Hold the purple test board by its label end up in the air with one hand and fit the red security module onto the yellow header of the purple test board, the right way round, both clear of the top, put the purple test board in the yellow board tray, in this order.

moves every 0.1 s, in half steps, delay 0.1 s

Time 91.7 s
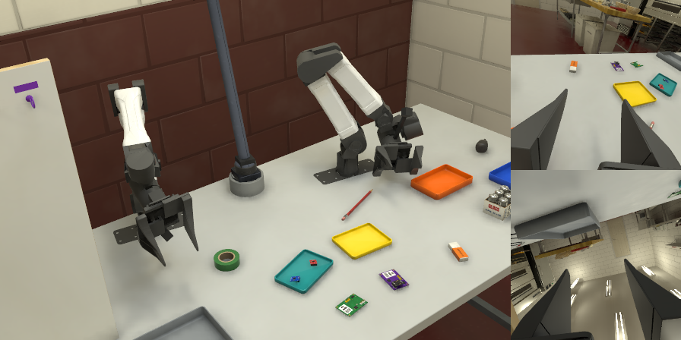C530 R451693490550533420586492550075 L588695571504528404400501496075

hold
L502498494503506490500
L505496489509514475500
L508490477514526454500
L514480464517538430500
L513478452518546412500
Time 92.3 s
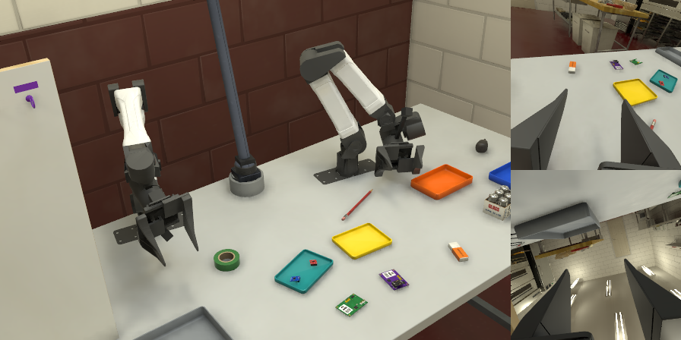C530 R451693490550533420586492550075 L589693569499531405401512504075

L505482443515554405500
L498492437514558402500
L493498434512562402500
L490506431508564403500
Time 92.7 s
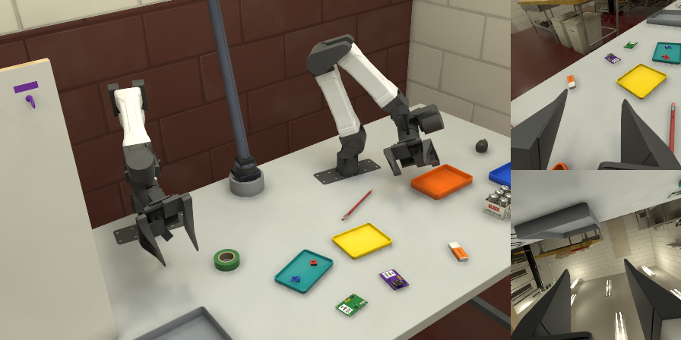C530 R451693490550533420586492550075 L588690560487538408417546531075

L485514434506566408500
L482522435503568412500
L482528435501570413500
L483530433498574415500
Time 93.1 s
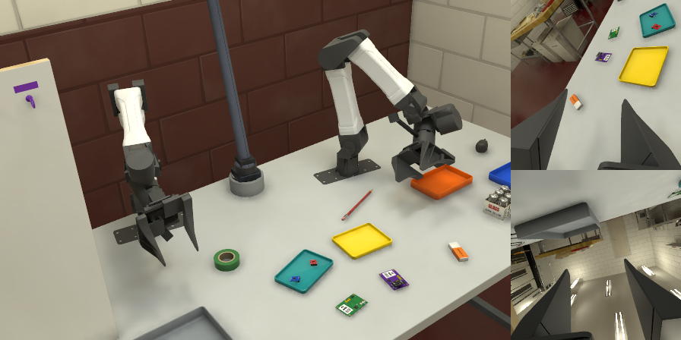C530 R451693490550533420586492550075 L585690550475545414453572552075

L483532433496576416500
L487534434491578417500
L490536437489580418500
L491538440486582422500
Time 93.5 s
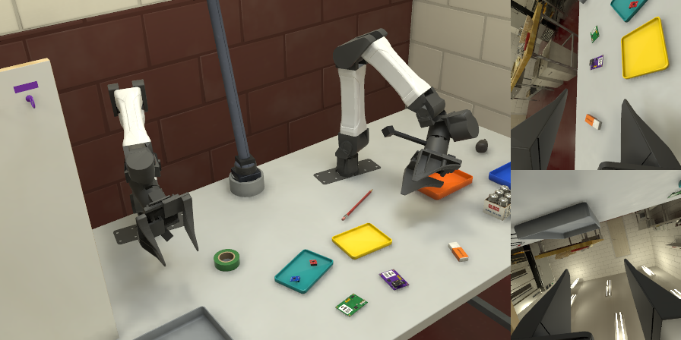C530 R451693490550533420586492550075 L582693539463552423501583556075

L491538440485584424500
L493538442483586427500
L494536445482588429500
L496536445480590430500
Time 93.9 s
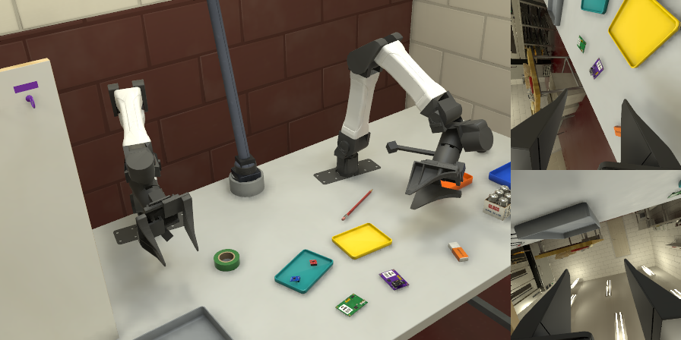C530 R451693490550533420586492550075 L581695528455559433546580539075

L497534449479590432500
L497534451478592436500
L497534451477594438500
L495534451474596441500
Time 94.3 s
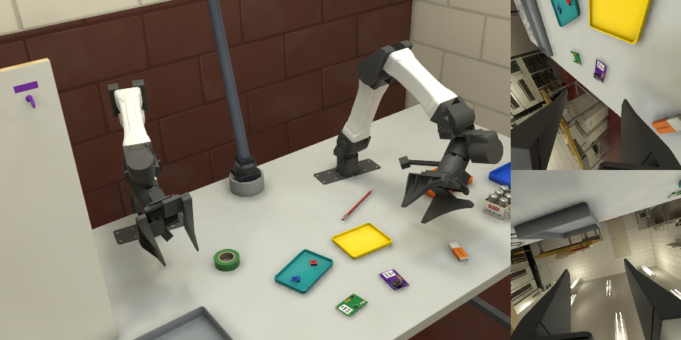C530 R451693490550533420586492550075 L580697519449564443574567510075

L492536454474598443500
L487536455473598445500
L483534454473600447500
L478532451470600450500
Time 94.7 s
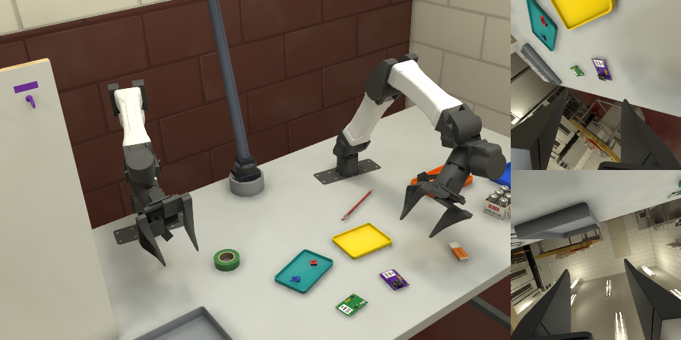C530 R451693490550533420586492550075 L579700508445571456583541463075

L474532451469602452500
L469532448467600454500
L464534441465600453500
L459542437466590458500
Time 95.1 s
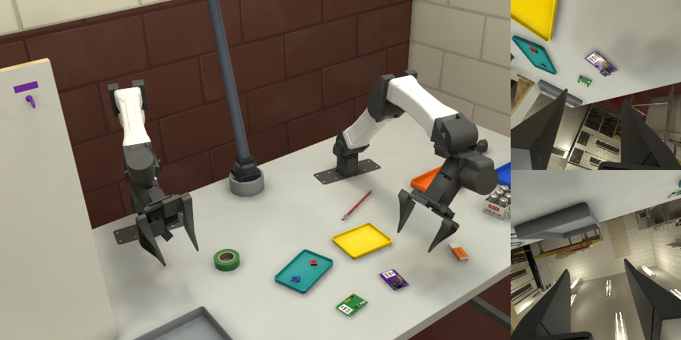C530 R451693490550533420586492550075 L575701500444575465568519429075

L458556439470576465500
L469564461480556476500
L488564491492534485500
L505554505
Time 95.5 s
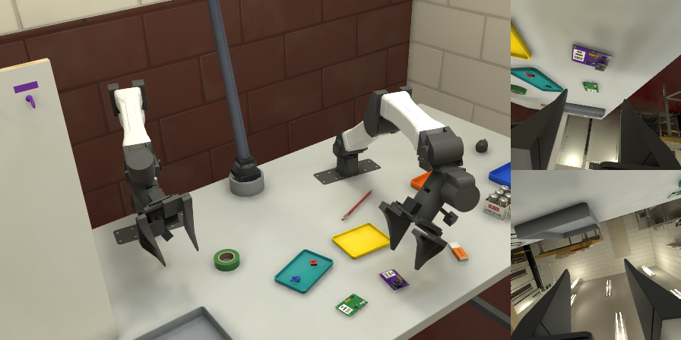C530 R451693490550533420586492550075 L568706491445579473541498409075

L510540509499508496500
hold
hold
L510496492493502494500
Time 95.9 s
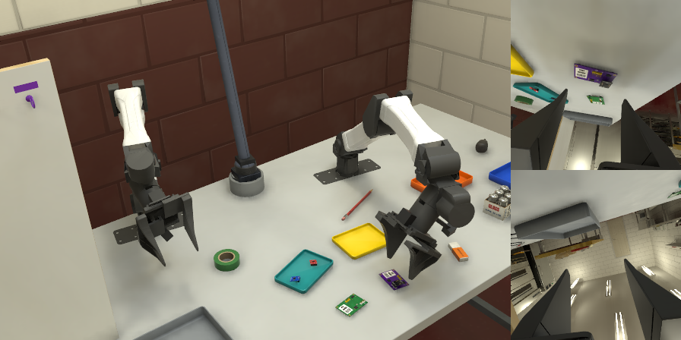C530 R451693490550533420586492550075 L568712493444580477538500408075

L502508494492502490500
L490520497491502487500
L481534501492502485500
L479532501491504487500
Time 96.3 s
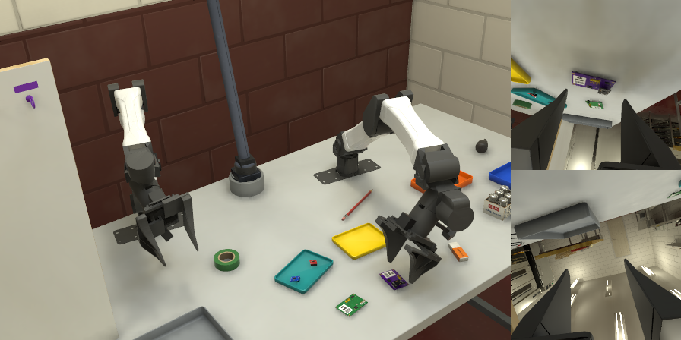C530 R451693490550533420586492550075 L567718495445581479537501407075

L478534496492504490500
L484542498498502493500
L487544503503500497500
L487544503
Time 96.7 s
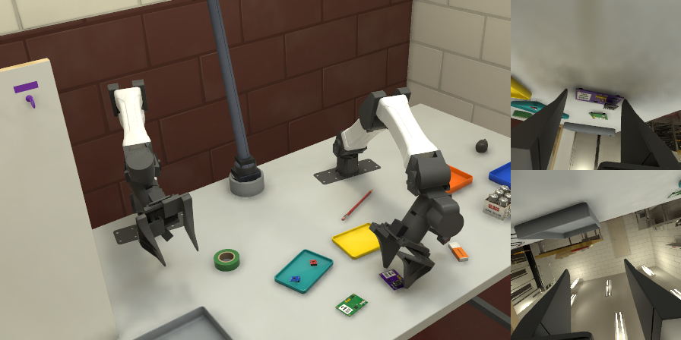C530 R451693490550533420586492550075 L566721496447582478536498407075

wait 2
L484520500504502501500
L481502495501502504500
L480500482495502503500
L478502475493502504500
L476516483497502503500
L474530495501502504500
L477532502
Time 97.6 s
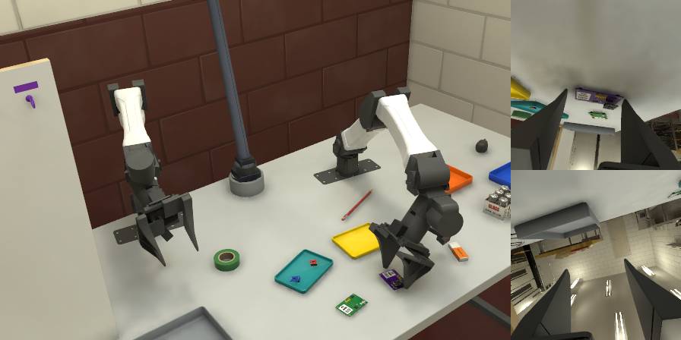C530 R451693490550533420586492550075 L565720495447582477536497407075

L483534508507500506500
hold
hold
L487532511507500506495
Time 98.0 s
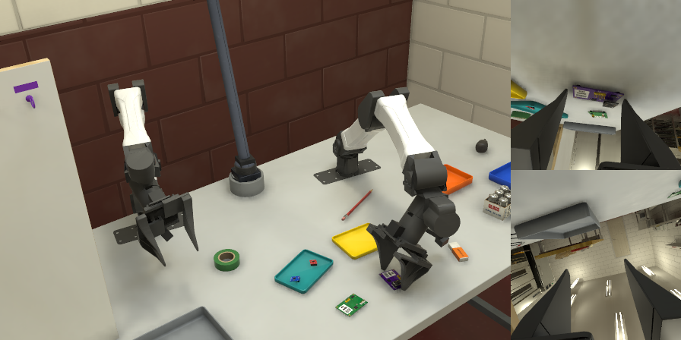C530 R451693490550533420586492550075 L564721494447582476536496407075

hold
L487532509507500504495
hold
L488532507505500503495
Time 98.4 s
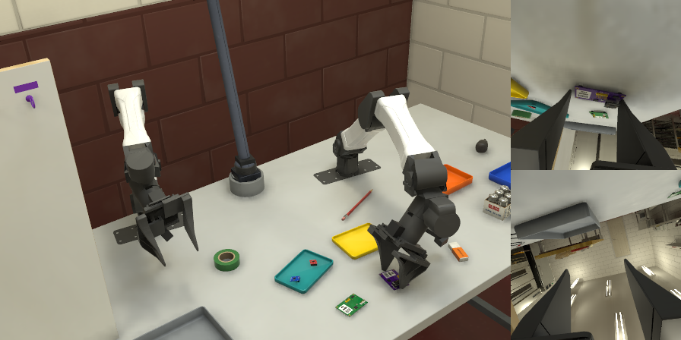C530 R451693490550533420586492550075 L564721495447581477536497407065

hold
L488532505505500503495
hold
L488532505505500503495
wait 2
R503504505521508491481 L488484505503498503500
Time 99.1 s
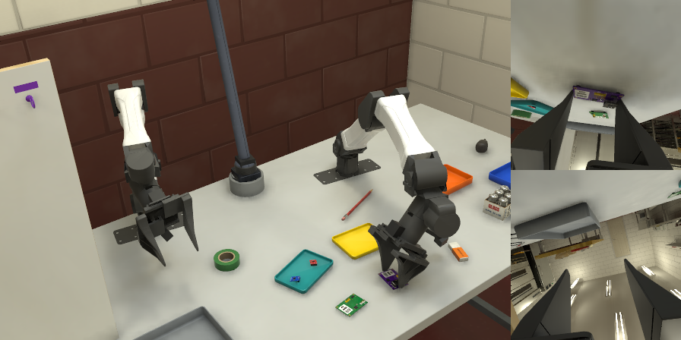C530 R451693490550533420586492550075 L564721495446581477536497407059

R507508512540516482500 L483440502500494506500
R514502516562526471500 L467412493497484512500
R520490520577532461500 L443390480493472519500
R527476522585536455500 L412372464486458527500
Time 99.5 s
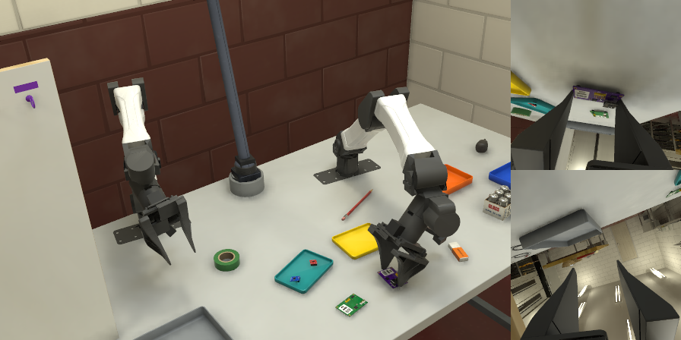C530 R452692490548542423588476542056 L563718496446581477540501408059

R530470527591538448500 L382360454480446536500
R531470529595538447500 L365370457479438540500
R533468530598538446500 L356388465482432543500
R536466528598538446500 L356402471486430546500
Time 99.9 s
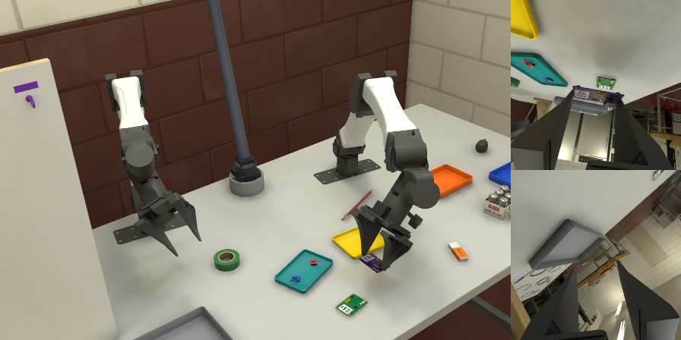C530 R456686491548557433584448516056 L547703493444572460559501419059

R536462526598538446500 L362410475487428546500
R536460526598538446500 L369410473487426546500
R537458524598538446500 L373406470486424546500
R535454522598538446500 L376404468486424546500
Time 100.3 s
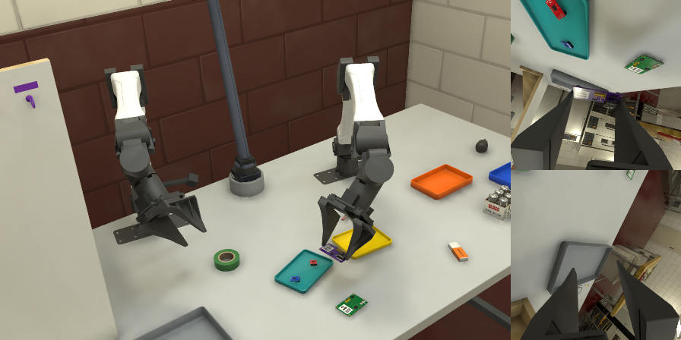C530 R460681491553568449570431480056 L527696493445562445577513438059

R534450520596538443500 L378404469486422546500
R536444520596538443500 L378406475486422546500
R537442518596538443500 L382410478486424546500
R538440514594538445500 L380418478488424544500
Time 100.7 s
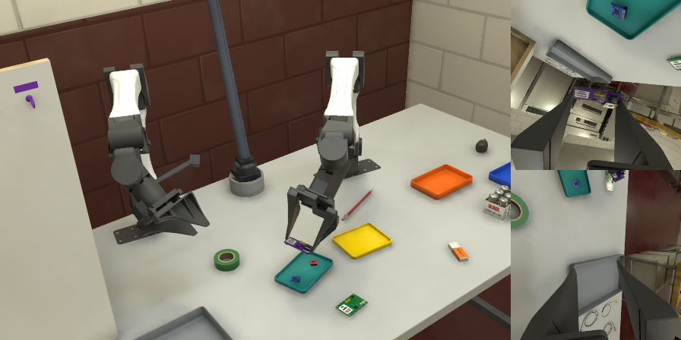C530 R464675491562571467548432444056 L508688492453552428588525461059

R537440508591538446500 L380426476490428543500
R532444503584534450500 L387434482491434539500
R527450499572530457500 L396440484493444533500
R521460498557524466500 L412450482493458527500
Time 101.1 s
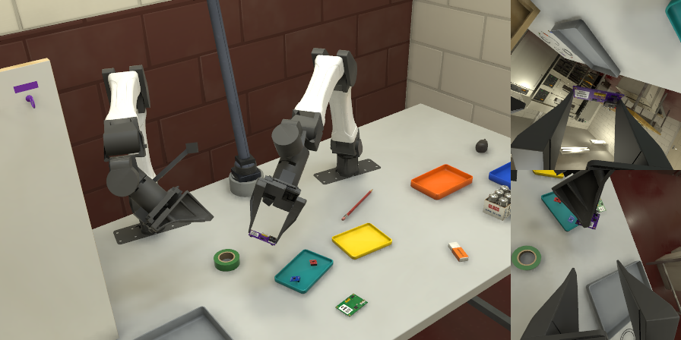C530 R468669492572567481525450417056 L489680493465544417591538482059

L431470486495472519500
L456492488
R505480495518506488500
L491504487
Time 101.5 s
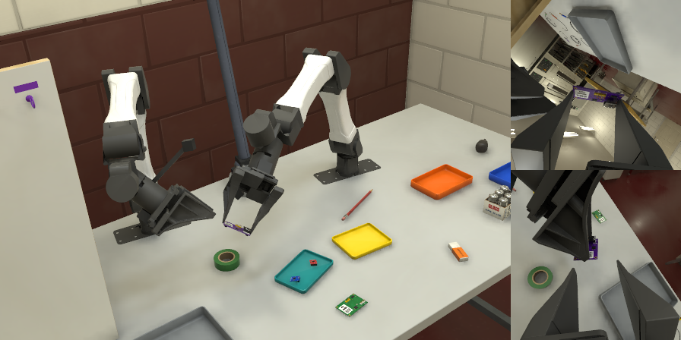C530 R470667492576563485516459410056 L481676493469540414589544489059

R502486494
R503490497506504493500
R512502503503506490500
R525514509500510485500
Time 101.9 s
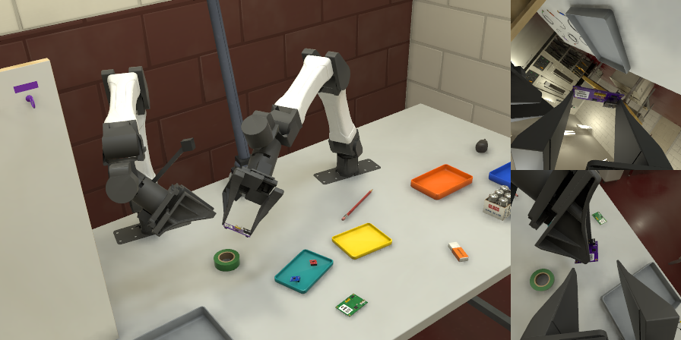C530 R470667492577563486515462409056 L481677492471540413589544491059

R534532513500514484500
R541542511502514484500
R547546496501514488500
R549550478502512492500
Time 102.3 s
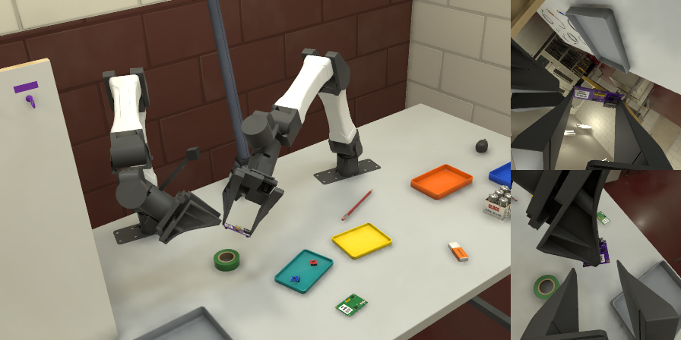C530 R475674495579560486509465407056 L481677492471540413589544491059

R546548477501508496500
R538542483502504501500
R526534486
hold
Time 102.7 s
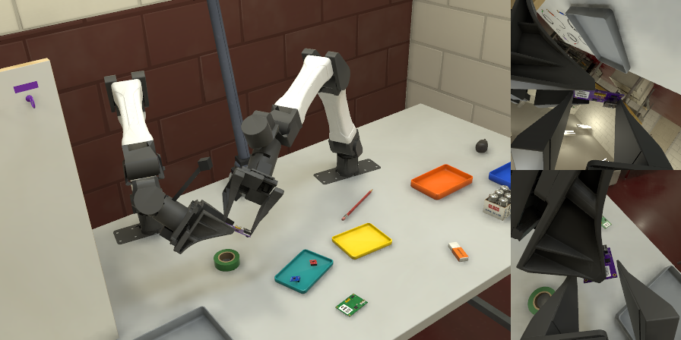C530 R480679494580558486508466406056 L481677492471540413589544491059

hold
hold
R502504486496506501500 L490498499499506498500
R501494480491506502500 L488498507497514495500
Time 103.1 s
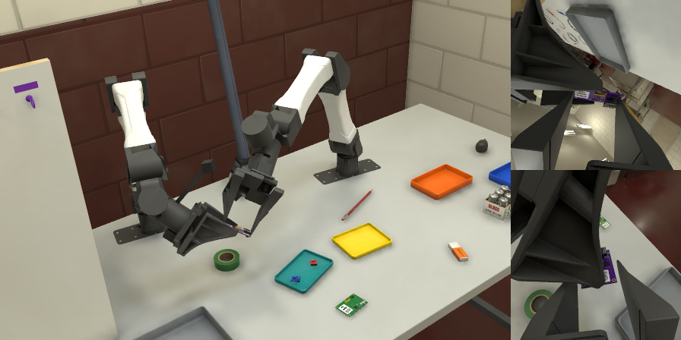C530 R481679494580558485508465407056 L481677492471540413589544491059

R501494488494504500500 L490496508497512495500
R501494496498500499500 L492496506499508498500
R502494501 L495496503498504499500
hold
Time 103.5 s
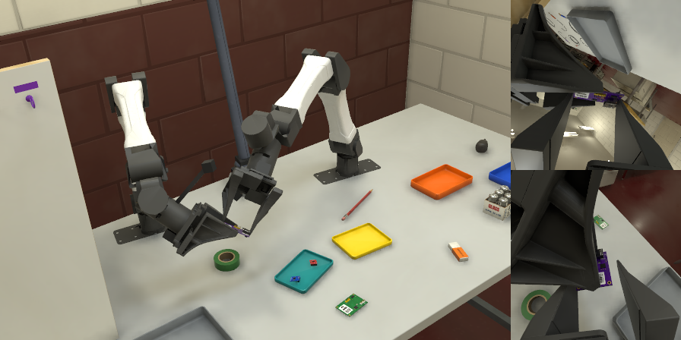C530 R481679493580558484507464407056 L480677493469540414589543489059

hold
R498502501497498503500 L505496497497498497500
R495508503496498507500 L512496495496494493500
R498504501497498505500 L507496496495496495500
R500498500498498501500 L501496498497498497500
R502496499 L498496499498500499500
L496496501
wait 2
R501494498498500499460
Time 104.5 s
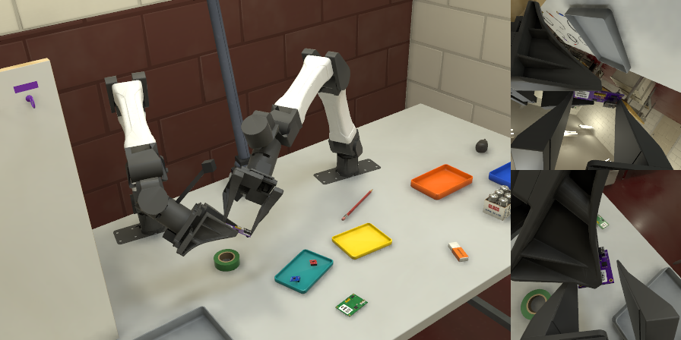C530 R481679493580558484508463407056 L481677492471540413590543490059

R501494498498500499460
R501494498498500499460
R501496498498500499490
R502496499498500499490
R502496499498500499490
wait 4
L496496501498502499516
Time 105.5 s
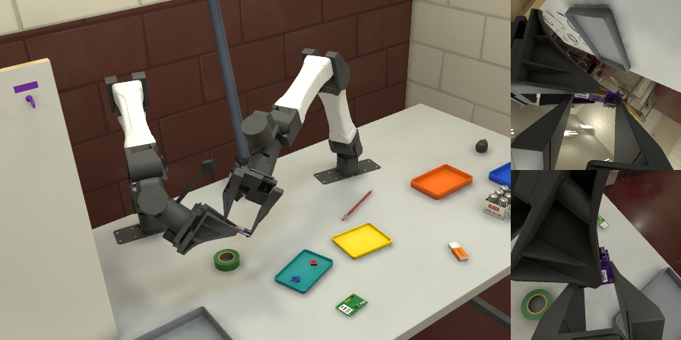C530 R481679493580558484508463407039 L481676492471540413590543490059

hold
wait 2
L506492510501502498500
L521482529506504493500
R498506506496494507500 L548488546512504487500
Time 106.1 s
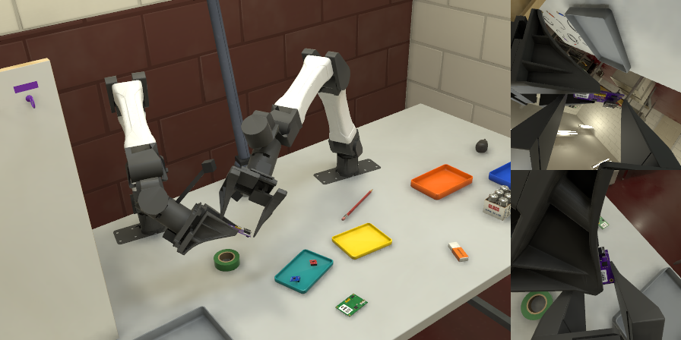C530 R481679493580558484508463407039 L481677492471540413590543490075

R492522521495484519500 L582502566521502475500
R486538538491470533500 L612524576526500466500
R475550553487460546500 L638554573531494455500
R470556564483450555500 L653588568534492449500
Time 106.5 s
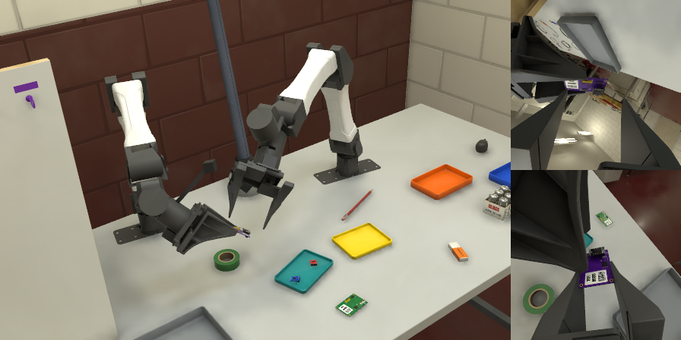C530 R481681495577562487515462409039 L489676498474548416593536492075

R462562573479446561500 L656616567540490445500
R459562574478442565500 L650636566544492444495
R456556571474442564500 L641644559544492444500
R455548567473444563500 L622636546537494454495
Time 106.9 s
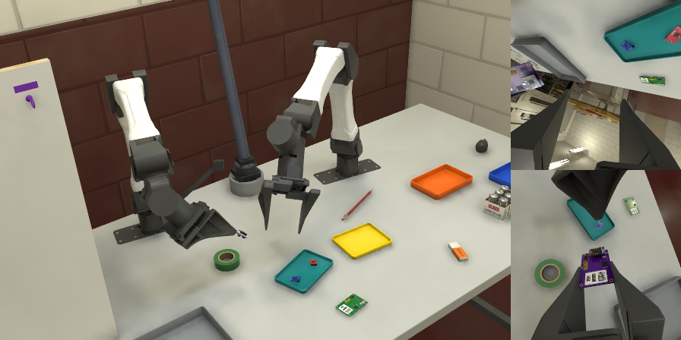C530 R477688505560580496547461421039 L510694507492567427599513502070

R456540563469446560500 L596628528526494466500
R456538563472448557500 L569622519519496474495
R458538563478452552500 L548614515515498481500
R464532557482460543500 L528588510509500488495
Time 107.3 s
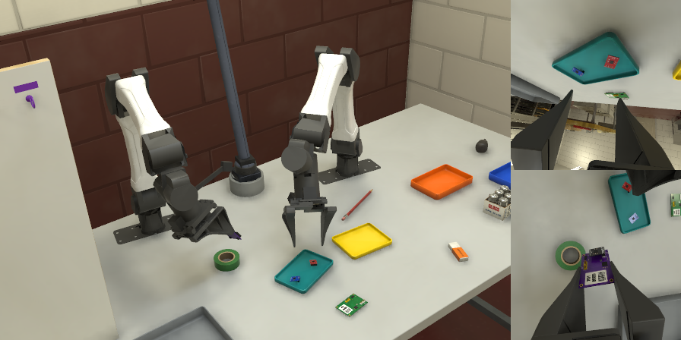C530 R474695514540592500572469439039 L521709511504576435600500505061

R473524547487468532500
R480518536490478522500 L512528495499500496495
R483512524494486515500
L510514492499500496495
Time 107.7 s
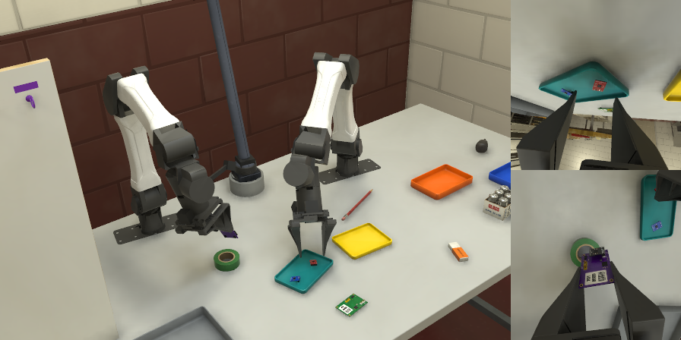C530 R473697519530595500582474449039 L522714512504577437600498505051

hold
L513518497502500494495
hold
L513518497501500496495
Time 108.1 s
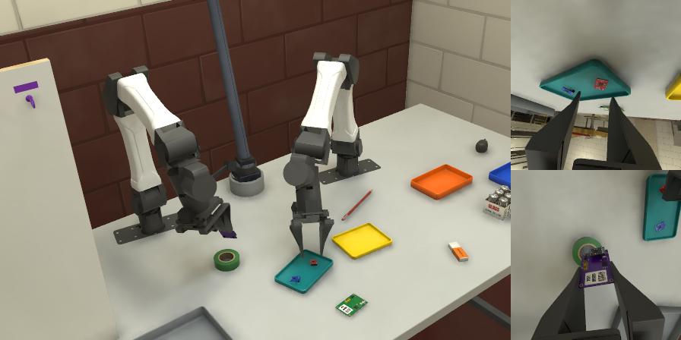C530 R472698519528596499583475450039 L522714511504577436600498505041

hold
L513518499501498496495
hold
L511518497502500494497
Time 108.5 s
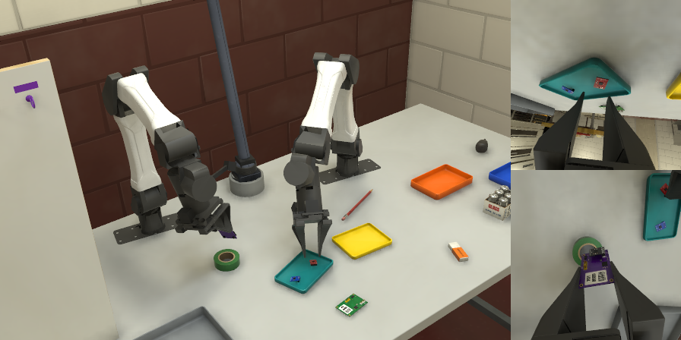C530 R472698519528596499583475450039 L522714511504576435600499505031

L512518480497498495500
L511520468495498495500
L514538479500498492500
L519548493505498491500
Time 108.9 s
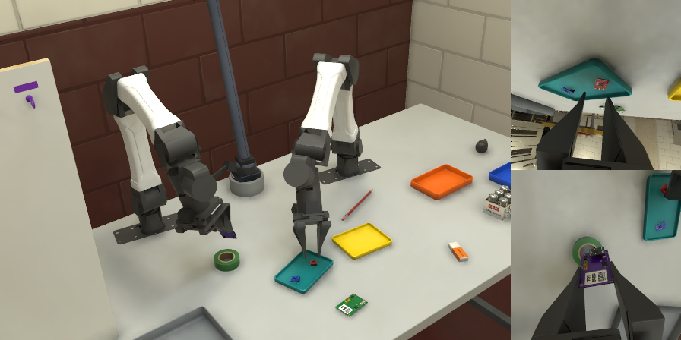C530 R472698519528596499583475450039 L522716510505576436600498505028

L517538498505498491500
hold
hold
hold
L505508489501502498500
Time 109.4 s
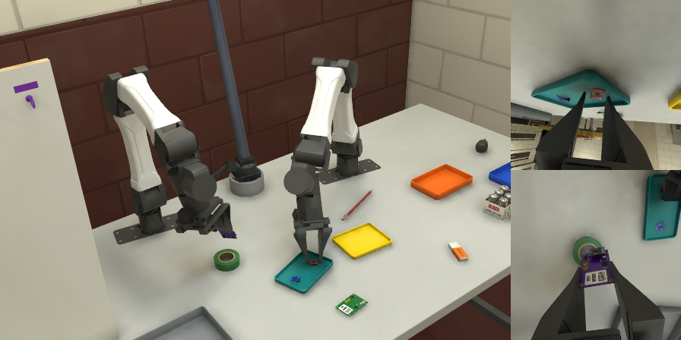C530 R472698519528596499583475450039 L523718510506577436600497505028

L497498481498506501500
L495496480497506503500
hold
L495496480
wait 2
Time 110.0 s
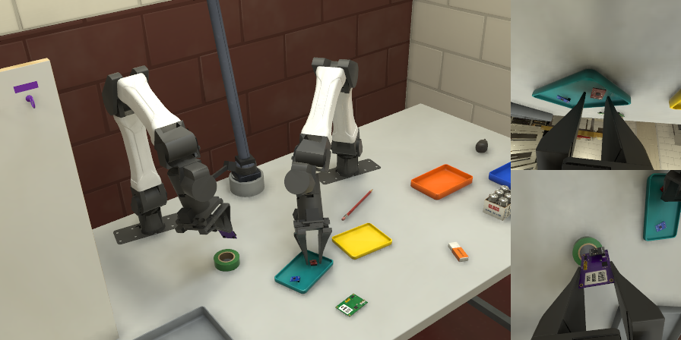C530 R472698519528596499583475450039 L522718510504577436600497504028

L499498489498502501500
L501500498498500499497
L502500501498500499496
hold
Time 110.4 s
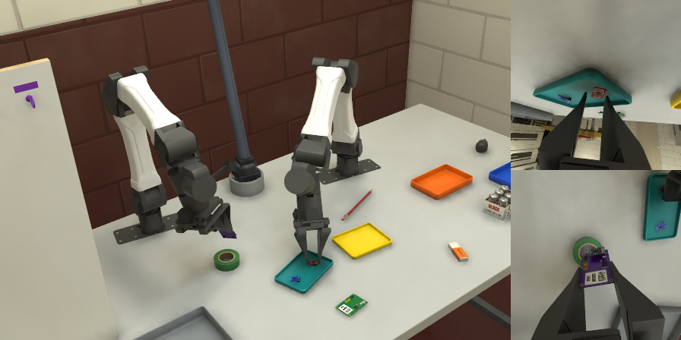C530 R472698519528596499583475450039 L522718509504577436600497504024

L502500501498500499497
hold
L502500499500500500497
hold
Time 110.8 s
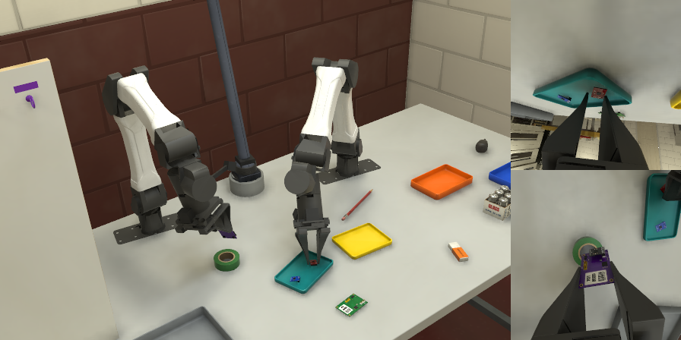C530 R472698519528596499583475450039 L522718510504577436600497504018

L502500499500500500497
hold
L502500501498500499497
hold
hold
L502500499498500499496
L502500499500500500509
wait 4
L497462497496506499490
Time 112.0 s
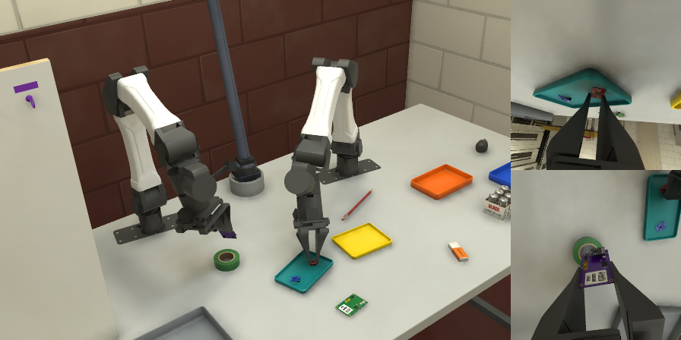C530 R472698519528596499583475450039 L522718510504577436600497504015

L492430498495514495500
L479416507493534488500
L465406515489556480500
L444406514478576475500
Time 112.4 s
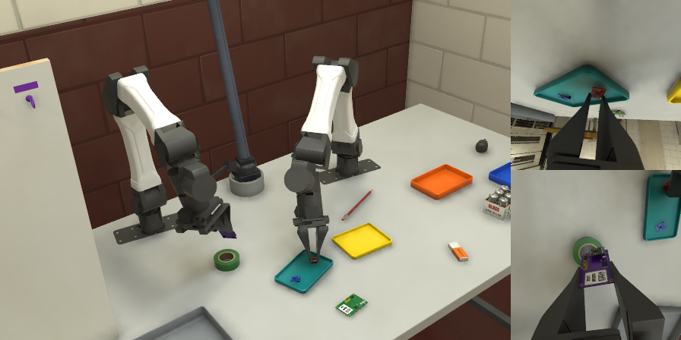C530 R472698519528596499583475450039 L522713510503577436600493496015

L427420511471590469500
L421444516468596464500
L426466521465596460500
L431474525464594457500
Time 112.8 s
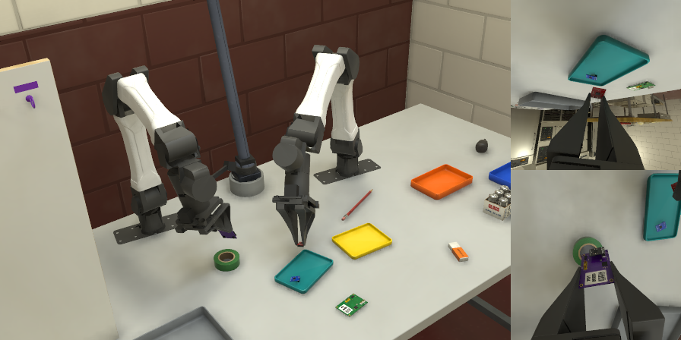C530 R472698519528596499583475450039 L512705513487570430590479462015

L431470525460592458500
L430458520453590458500
L426452519448590461500
L424448519445588460500
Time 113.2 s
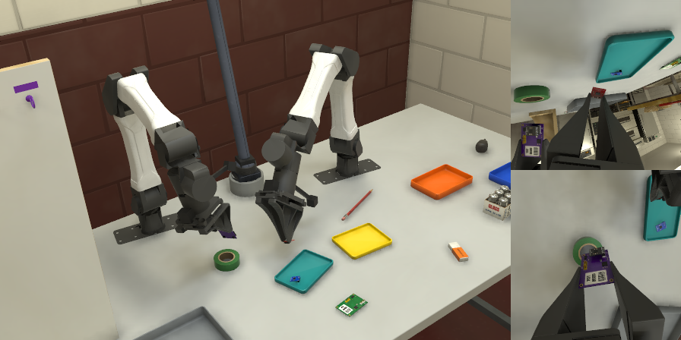C530 R472698519528596499583475450039 L505705518474566429567460438015

L424450521440586461500
L425450523438584460500
L425450523436584462500
L425446525431582463500
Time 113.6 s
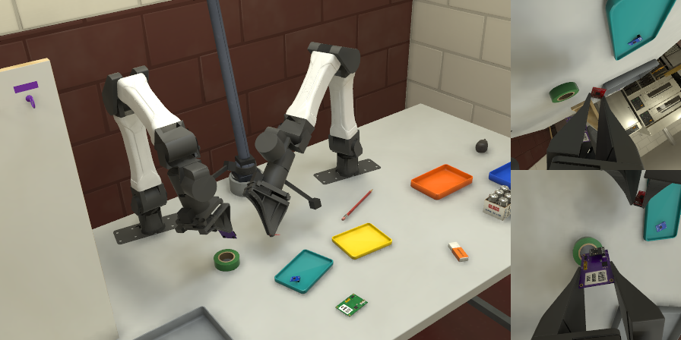C530 R472698519528596499583475450039 L495703523456556430528434430015

L424446527429580464500
L423460531429578464500
L422476535429578462500
L424480537429574464500
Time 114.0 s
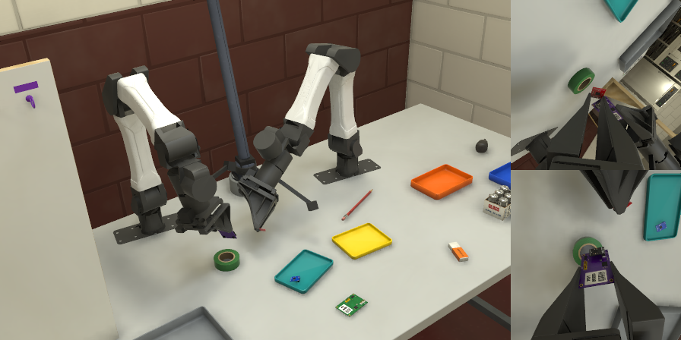C530 R472698519528596499583475450039 L487701528442548434493416446015

L426482536428572466500
L427480526437560473500
L430478512448550480500
L441476490464534486500
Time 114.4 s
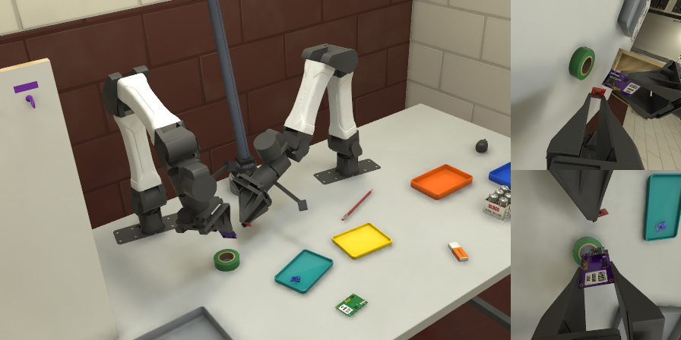C530 R472698519528596499583475450039 L478700532431540440470408474015

L455478475478520490500
L466480472
hold
hold
